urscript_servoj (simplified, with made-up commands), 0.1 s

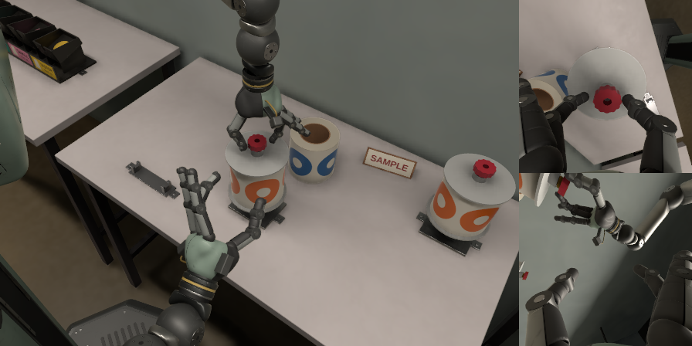R joints -36 27 -8 111 -11 48 -28, 388 -153 1110, 70 57 42, -66 31 68, 84, tips 0 -51 145, 23 99 133, 0 50 147, -23 102 129. L joints 90 12 -106 88 -73 1 159, 514 19 1035, -1 -2 -100, -99 12 0, 50, tips 0 35 145, 23 -103 129, 0 -33 146, -23 -100 131. Torso joints 916. Base. Camera 216 -582 1682, 30 59 -75, 90 -45 0
right: servoj([-0.6278, 0.4636, -0.1398, 1.9448, -0.1925, 0.8385, -0.4869])
right: rq_move(86)
right: set_thumb([0.000, -0.051, 0.145])
right: set_index([0.023, 0.099, 0.133])
right: set_middle([0.000, 0.050, 0.147])
right: set_ring([-0.023, 0.102, 0.129])
left: servoj([1.5744, 0.2161, -1.8501, 1.5445, -1.2715, 0.0204, 2.7784])
left: rq_move(155)
left: set_thumb([0.000, 0.035, 0.145])
left: set_index([0.023, -0.103, 0.129])
left: set_middle([0.000, -0.033, 0.146])
left: set_ring([-0.023, -0.100, 0.131])
set_torso([0.916])
set_base([0.000, 0.000, 0.0000])

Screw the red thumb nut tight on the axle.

right: rq_move(85)
right: set_index([0.023, 0.102, 0.130])
right: set_middle([0.000, 0.051, 0.147])
left: servoj([1.5779, 0.2065, -1.8546, 1.5373, -1.2777, 0.0246, 2.7635])
left: rq_move(171)
left: set_thumb([0.000, 0.029, 0.145])
left: set_index([0.023, -0.102, 0.129])
left: set_middle([0.000, -0.028, 0.146])
left: set_ring([-0.023, -0.103, 0.128])
set_base([0.000, 0.000, 0.0005])
